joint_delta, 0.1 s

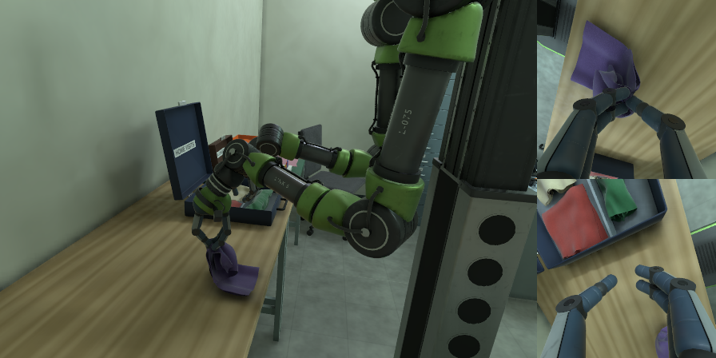R joints -10 -13 118 -33 -63 -151, 465 -243 963, 14 -23 -96, -93 30 -21, 25, tips 0 -22 146, 12 20 147, -12 20 147. L joints -32 -1 104 -31 -77 -124, 472 35 934, 3 -6 -100, 92 39 0, 0, tips 0 8 145, 12 -4 146, -12 -4 146. Torso joints 745. Base. Camera 227 762 1356, 14 -94 -31, -99 -16 5

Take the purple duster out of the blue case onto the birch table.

R500500500500500500499t500500500i500500500m500500500 L532545433506527487500t500471482i500523487m500521488 B500500500
